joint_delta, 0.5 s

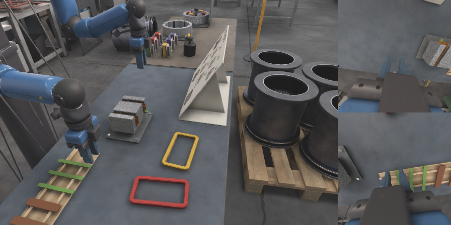R joints 17 -14 108 0 -95 -9, 336 -293 68, 0 1 -100, -13 -99 -1, 25. L joints -11 -1 113 0 -113 4, 413 148 167, 0 0 -100, -13 -99 0, 25. Torso joints 800. Base. Camera 640 -744 583, -10 79 -60, 99 11 -3

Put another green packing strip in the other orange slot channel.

R509498476496526493500 B500500500
